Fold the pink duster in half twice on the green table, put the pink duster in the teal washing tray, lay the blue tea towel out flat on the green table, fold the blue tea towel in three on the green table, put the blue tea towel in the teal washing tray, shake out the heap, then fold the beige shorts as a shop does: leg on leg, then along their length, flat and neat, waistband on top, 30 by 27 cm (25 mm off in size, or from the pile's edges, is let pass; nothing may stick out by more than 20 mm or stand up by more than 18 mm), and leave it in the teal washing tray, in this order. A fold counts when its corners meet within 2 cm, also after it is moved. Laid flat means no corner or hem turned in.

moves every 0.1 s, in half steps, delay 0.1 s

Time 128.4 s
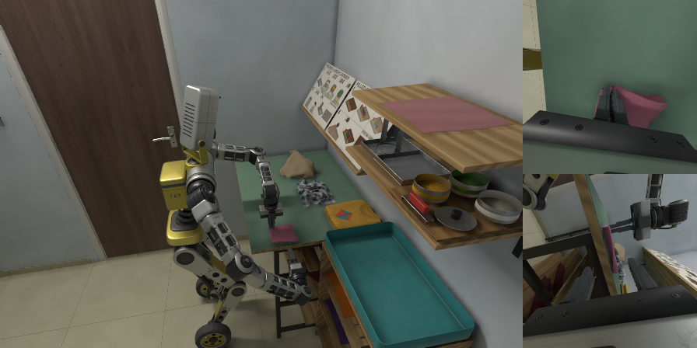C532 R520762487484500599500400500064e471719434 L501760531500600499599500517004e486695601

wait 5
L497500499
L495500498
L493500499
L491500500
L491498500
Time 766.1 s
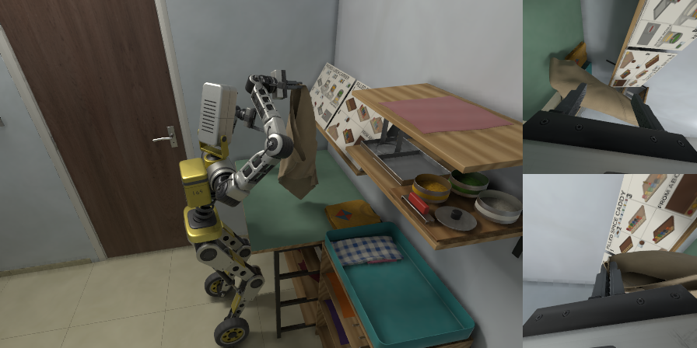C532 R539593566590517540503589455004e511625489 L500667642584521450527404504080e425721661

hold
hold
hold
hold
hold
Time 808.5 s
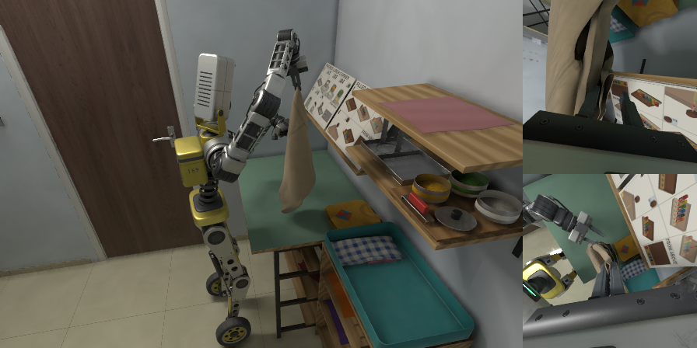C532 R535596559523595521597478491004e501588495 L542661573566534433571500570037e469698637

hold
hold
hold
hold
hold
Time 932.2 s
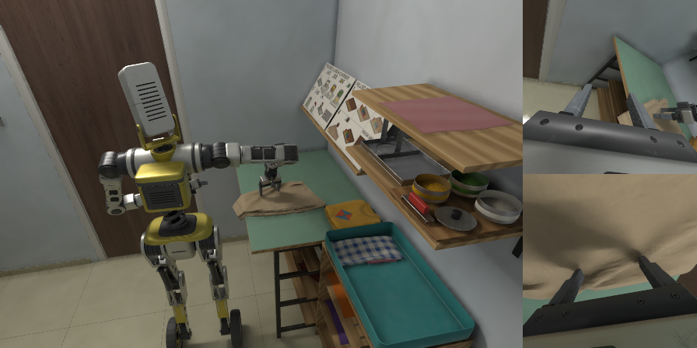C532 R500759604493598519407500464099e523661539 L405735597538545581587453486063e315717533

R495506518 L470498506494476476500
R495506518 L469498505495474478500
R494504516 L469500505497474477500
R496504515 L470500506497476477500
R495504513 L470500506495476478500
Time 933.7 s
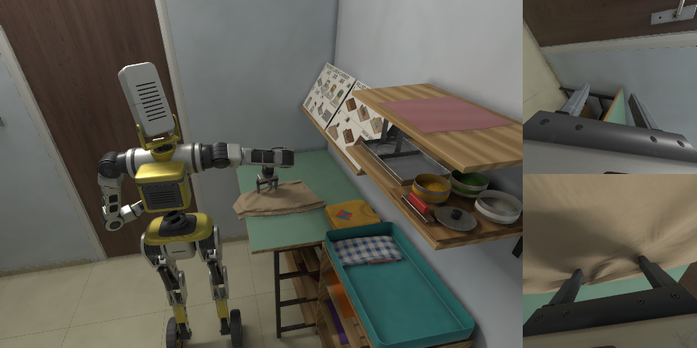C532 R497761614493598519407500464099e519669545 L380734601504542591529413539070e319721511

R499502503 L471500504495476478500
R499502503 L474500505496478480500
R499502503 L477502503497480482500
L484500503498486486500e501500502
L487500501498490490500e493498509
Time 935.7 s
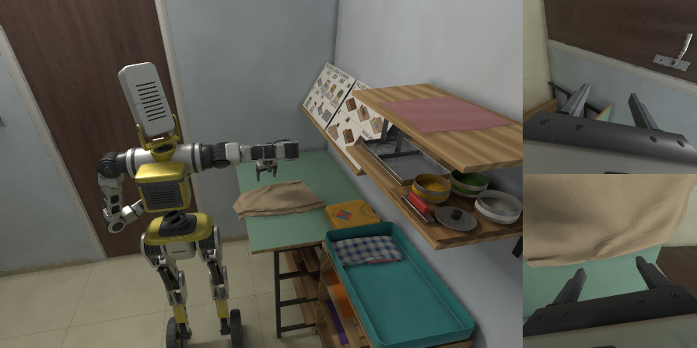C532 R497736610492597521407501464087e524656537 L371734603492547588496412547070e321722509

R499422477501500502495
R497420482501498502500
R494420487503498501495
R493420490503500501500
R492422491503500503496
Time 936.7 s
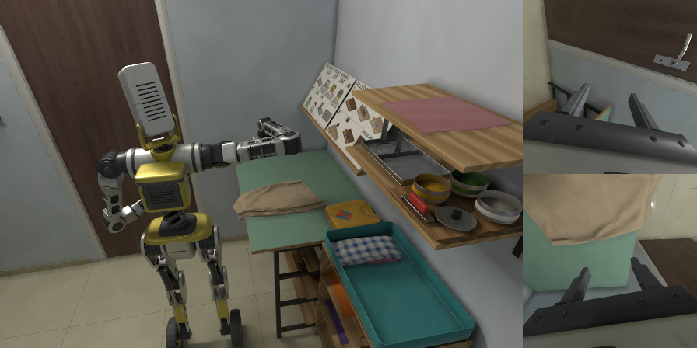C532 R493697603490596526407500464073e525639522 L371734603492547588496412547070e321722509

R498494501500500500497
hold
hold
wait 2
R513502485498500501504e499496483
R526502469496500500509
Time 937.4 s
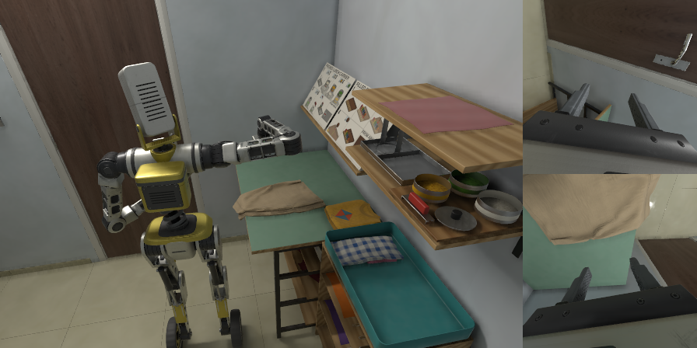C532 R493695603490596526407500464070e525639522 L371734603492547588496412547070e321722509

R537502454495500498500
R543506444494500496506
R550510435492500497500
R552512429490500498506
R552512429489500496500
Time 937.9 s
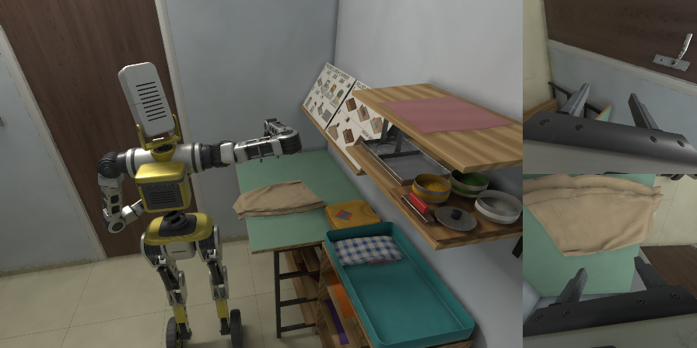C532 R503697590492598521407500464085e522632509 L371734603492547588496412547070e321722509

R552514429489500496503
R550520428489500496500
R548526429492500497503
R544534431492500497500
R542538432492500497500
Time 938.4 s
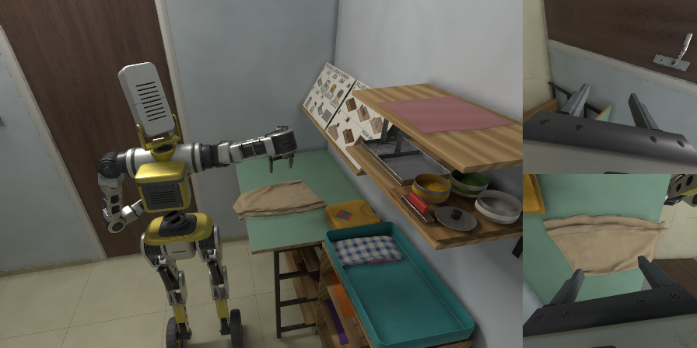C532 R517702571495599512407500463097e516625496 L371734603492547588496412547070e321722509

R537538440492500497500e488498477
R530534450494500496504e492504482
R523528462494500496500e496500491
R516522471
R509512485
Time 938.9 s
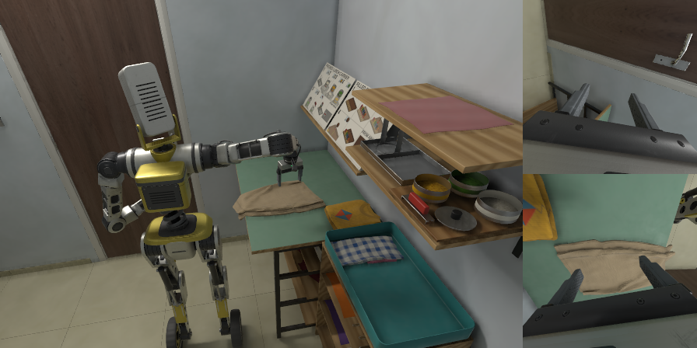C532 R526711556498600506407500463101e512624490 L371734603492547588496412547070e321722509

hold
R498500501
hold
R499502503
R495514509
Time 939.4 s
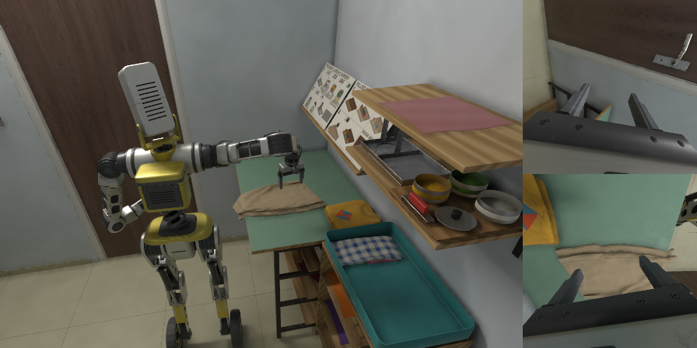C532 R527713554498600505407500463101e512624489 L371734603492547588496412547070e321722509

R493528518501500502500
R488542527503500501500
R486550532504500500500
R483558536505500502500
R484564538
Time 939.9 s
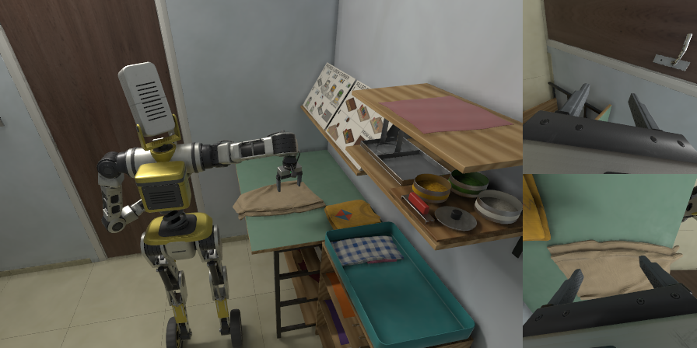C532 R525722559497600507407500463101e517627496 L371734603492547588496412547070e321722509

R484566538505500502500
R483566536505500502500
R484568533505500502500
R487568534505500502500
R487568534505500502500
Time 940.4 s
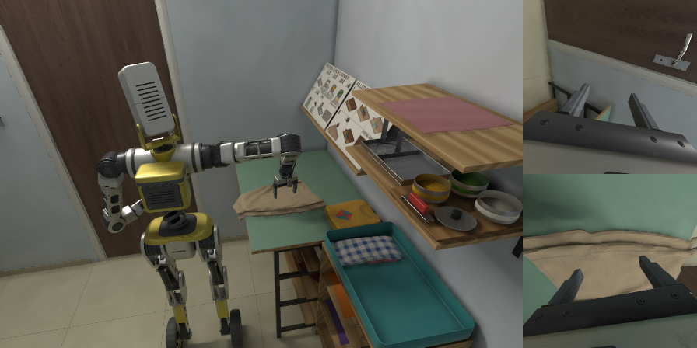C532 R520740569495599511407500463101e523636510 L371734603492547588496412547070e321722509

R484566533504502500500
R488562527504500500500
R493554518504500500500
R498544510
R499532503
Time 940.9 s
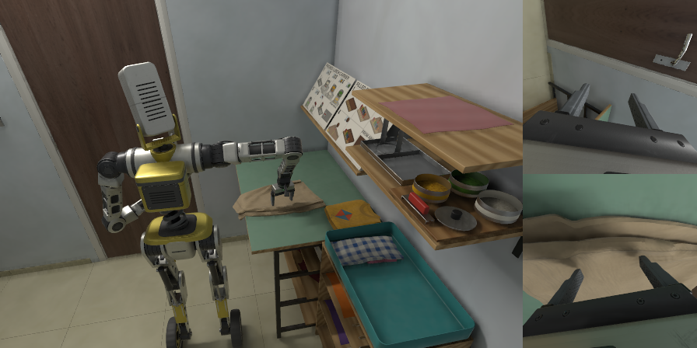C532 R517758577494599516407500464101e525647524 L371734603492547588496412547070e321722509

R500516500
R500504500
hold
hold
R501502497
R502500495
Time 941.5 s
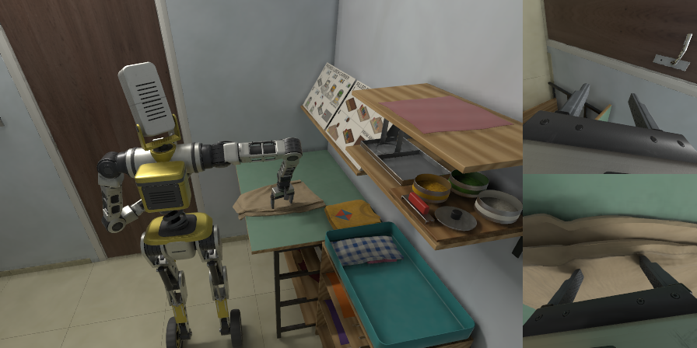C532 R517762577494599516407500464101e525649527 L371734603492547588496412547070e321722509

R503500492
R504502489
R504502489
R504502489
R504502489
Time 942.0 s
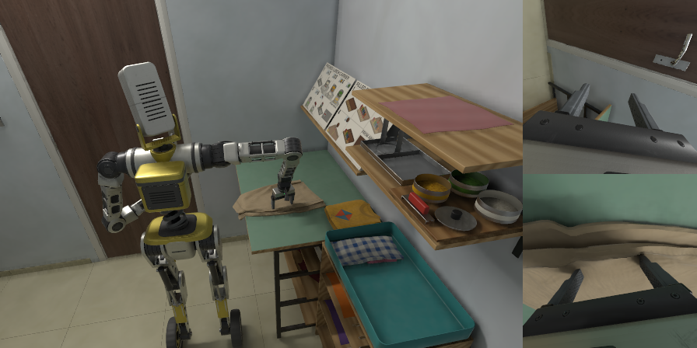C532 R517762575494599516407500464101e525648526 L371734603492547588496412547070e321722509

hold
hold
R501502497
hold
hold
hold
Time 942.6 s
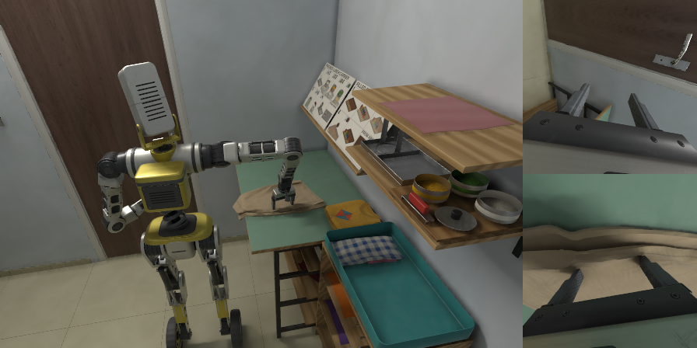C532 R518762574494599516407500464101e525648526 L371734603492547588496412547070e321722509

R501500497
R502500495
R504502494
R505502491
R506502489
R504502489
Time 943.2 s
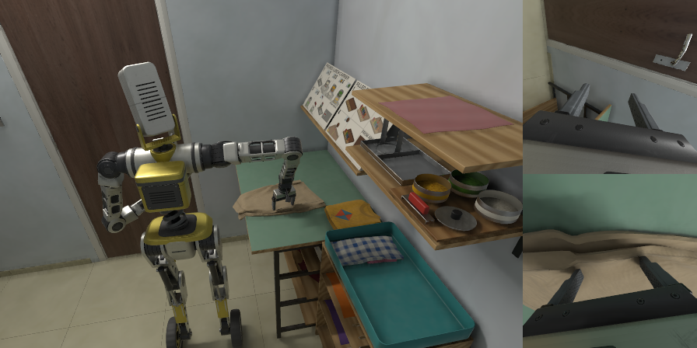C532 R519762572494599516407500464101e525647525 L371734603492547588496412547070e321722509

R504500489
R506500489
R505502491
R504502494
R504502494
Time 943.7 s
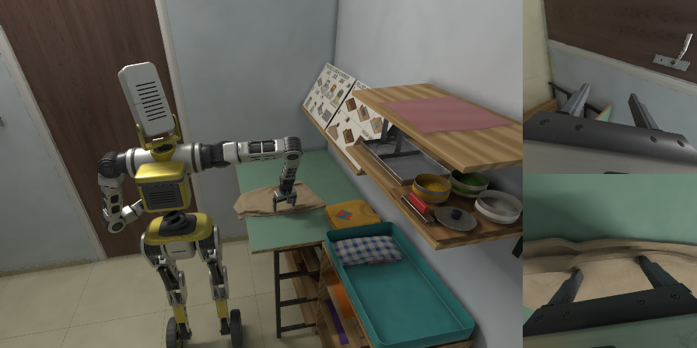C532 R519762570494599516407500464101e525646524 L371734603492547588496412547070e321722509

R504502494
hold
hold
hold
R504502494
R504502489
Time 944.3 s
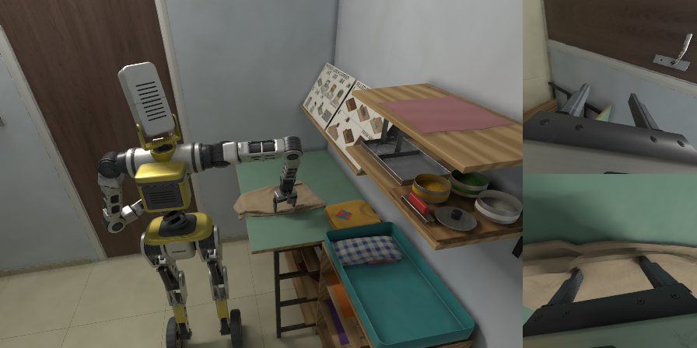C532 R520762569494598516407500464101e525646524 L371734603492547588496412547070e321722509

R505502487
R506502489
R505502491
hold
hold
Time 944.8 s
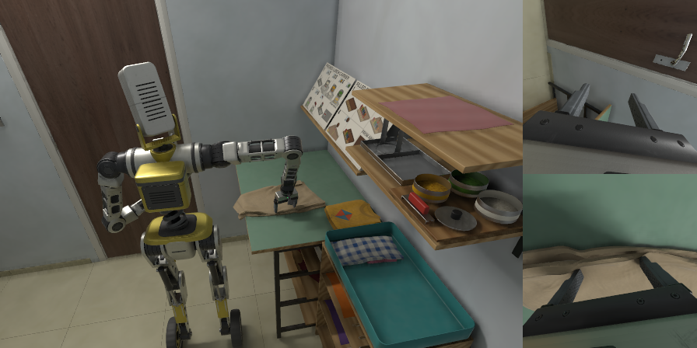C532 R521762567494598516407500464101e525645523 L371734603492547588496412547070e321722509

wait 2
R502488499e500498485
R501472497
R492458497
R481450497495500498500
R469450494493500499500
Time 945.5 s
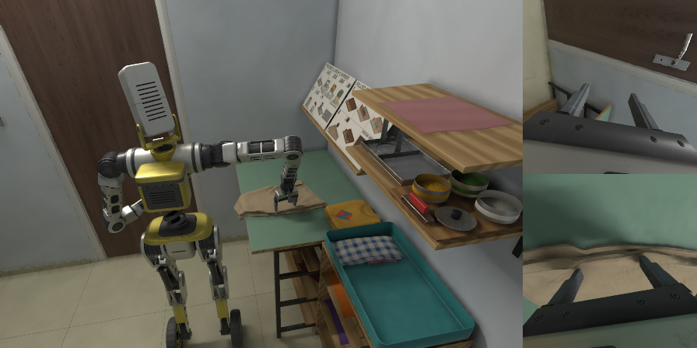C532 R520756566494599516407500464101e525642518 L371734603492547588496412547070e321722509

R457454492493500499500
R450456491492500497500
R448458492492500497500
R453464492495500498500
R458472494495498498500
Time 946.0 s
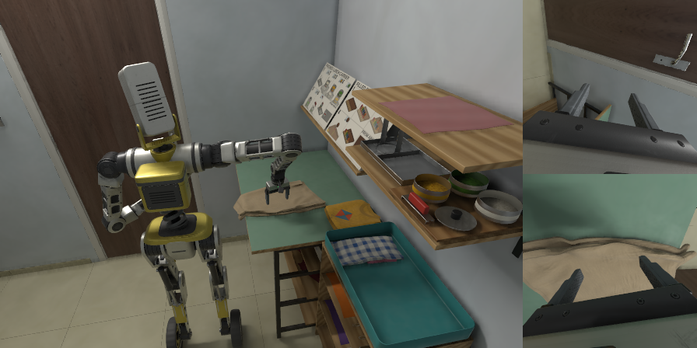C532 R509743564497600509407500464101e523636512 L371734603492547588496412547070e321722509

R466478497495498498500
R475486498496500500500
R487494499
hold
R500500500500500500500
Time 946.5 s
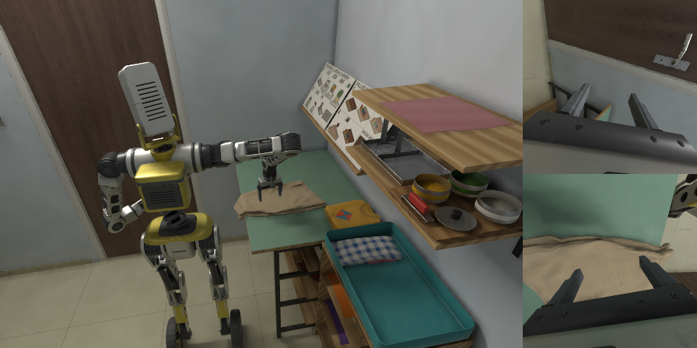C532 R501738563498600505407500464101e523635511 L371734603492547588496412547070e321722509

hold
R503500501
R512502503
R525504507
R539506509503502501500
R549510513
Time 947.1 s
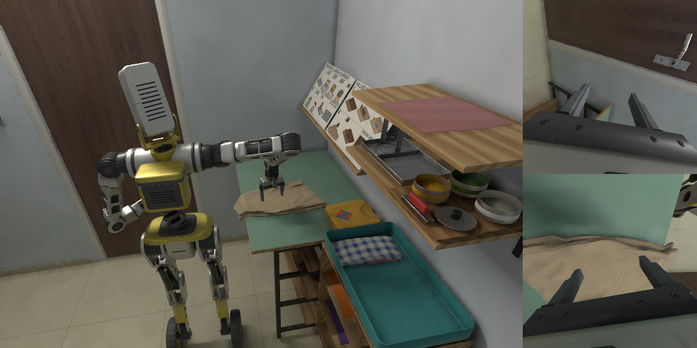C532 R505739564498600505407500464101e523635511 L371734603492547588496412547070e321722509

R556512513504502500500e500508500
R559514516505502502500e502510499
R561514515e503510501
R559516516504500500500
R558518514504502500500
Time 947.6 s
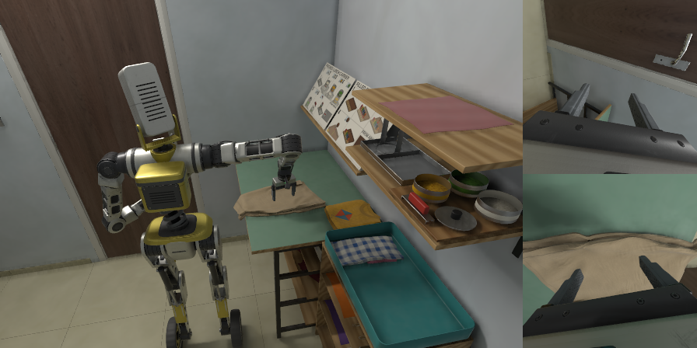C532 R520742568497600509406500465101e523637511 L371735603492547588496412547070e321722509

R560516513505502502500
R561518515
R559520516503502501500
R558520514504502500500
R558518514504502500500
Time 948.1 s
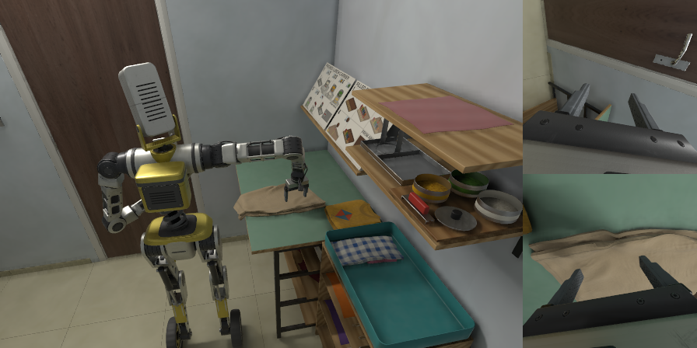C532 R537747572495599513406500467101e525641516 L371734603492547588496412547070e321722509

R559518516
R558520514502502499500
R558524512503504501500
R553528512503504501500
R539534509
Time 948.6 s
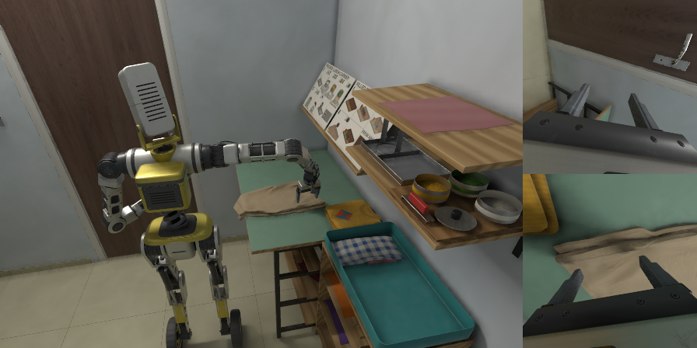C532 R553753576494599515405499469101e525648524 L371734603492547588496412547070e321722509

R523540503502502499500
R512536497
R507526495
R504514494
hold
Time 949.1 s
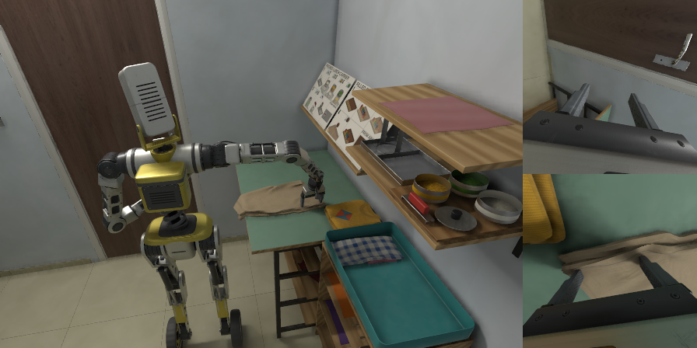C532 R557762576495598517405500470101e525655533 L371734603492547588496412547070e321722509

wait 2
R501502497
R502502495
R502502490
R504502489
R505502487
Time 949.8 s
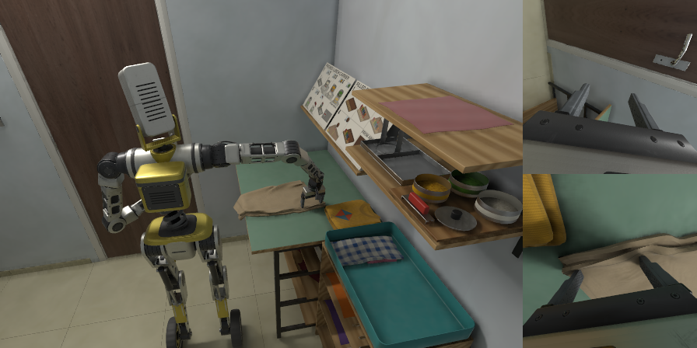C532 R558762575495598517404500470101e525655533 L371734603492547588496412547070e321722509

R505502487
R505502487
R504502489
R504502489
hold
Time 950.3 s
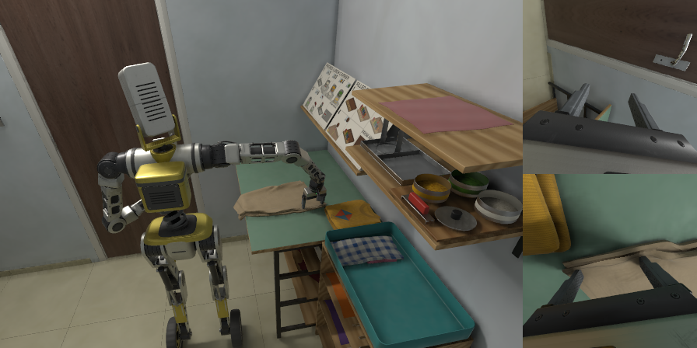C532 R559762573495598517404500470101e525655532 L371734603492547588496412547070e321722509

R502502495
hold
hold
R500484496
R500464496500500500497
R496446500500500500500
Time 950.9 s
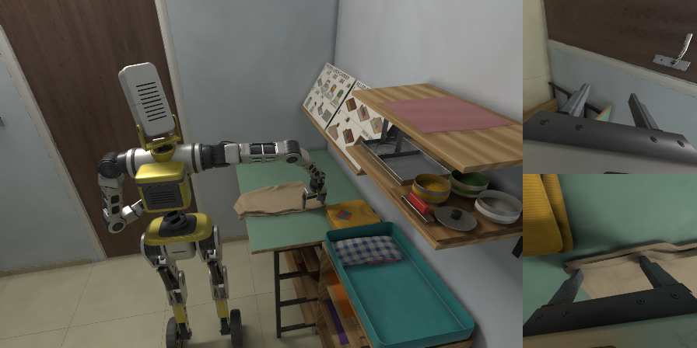C532 R559760572495598517404500470101e525654531 L371734603492547588496412547070e321722509

R487434501500498500500
R476428504500498500500
R463430505500498500495
R452434505500496500500e493464449
R446436506500496500497e491466454
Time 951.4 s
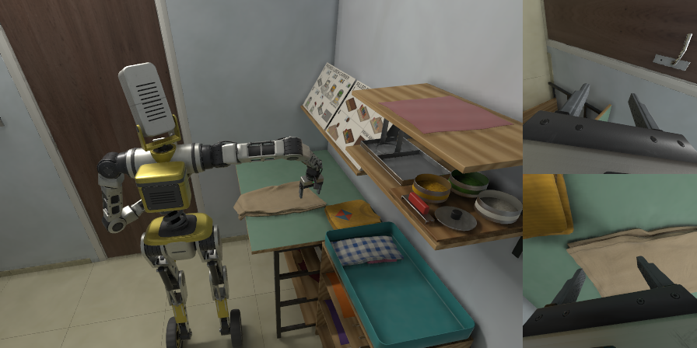C532 R553741573495598517405501469093e525643518 L371734603492547588496412547070e321722509

R441440510e490470463
R438446512499498503497
R435450515501496502500
R434454518503496501497
R432460523503498503500
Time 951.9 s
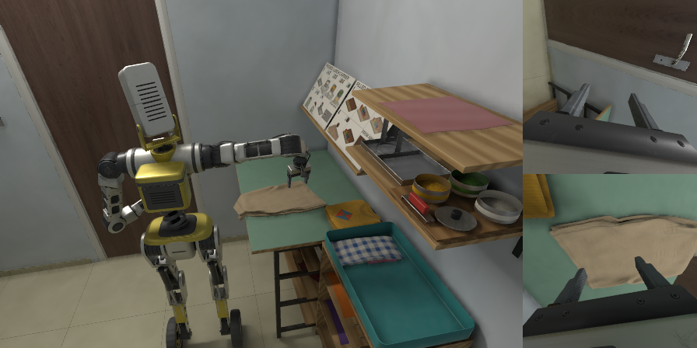C532 R536726576495598517406501466084e522635508 L371734603492547588496412547070e321722509

R431464526502498504500
R435472526501498502500
R443480525503498501497
R454486520
R467490514501498502500
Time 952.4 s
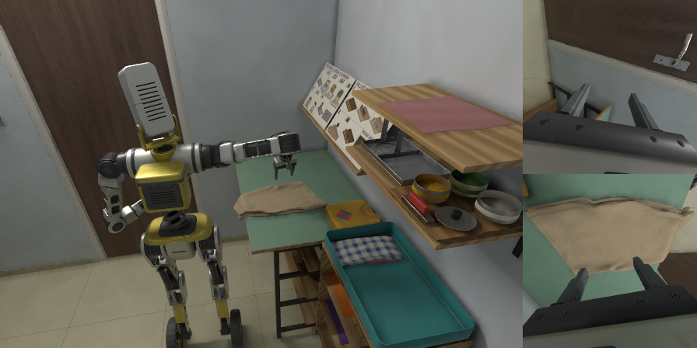C532 R519718583493598519407500464081e521632507 L371734603492547588496412547070e321722509

R483496507
R494500502
hold
hold
R503510512500500500497
R506520524500500500493
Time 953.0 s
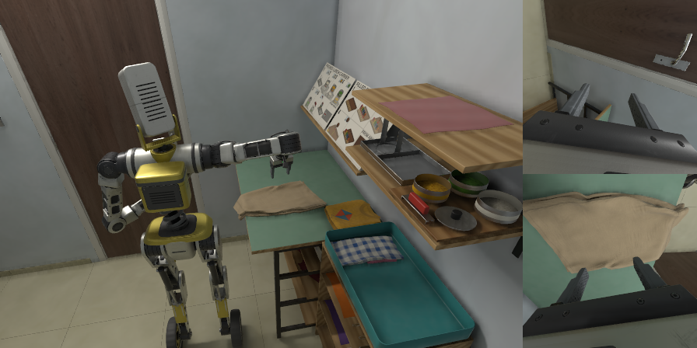C532 R515717584492598519407500464081e522632508 L371734603492547588496412547070e321722509

R509532535
R510538544500500500495
R513544549
R512548552502500499495
R511552550
